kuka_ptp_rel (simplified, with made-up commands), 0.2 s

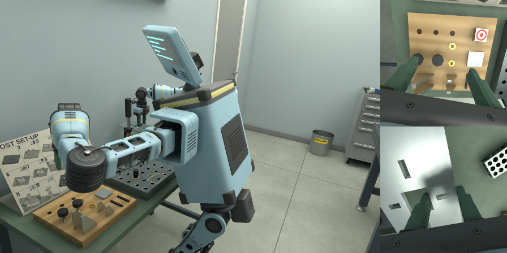R joints 105 43 -88 73 86 -88 32, 591 -330 95, 0 -1 -100, -3 -100 1, 42. L joints 109 86 -76 125 94 -94 27, 379 407 206, 14 -3 -99, -21 -98 0, 80. Torso joints 456. Base. Camera -402 1018 719, 40 -85 -35, -89 -45 6

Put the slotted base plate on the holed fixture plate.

R: PTP_REL {A1 3.79, A2 1.36, A3 1.49, A4 1.88, A5 1.49, A6 -4.75, A7 0.14}
R: GRIP(31.7)
L: PTP_REL {A1 -0.15, A2 0.03, A3 -0.14, A4 0.04, A5 -0.10, A6 0.14, A7 0.00}
SET_torso({t1 0.8})
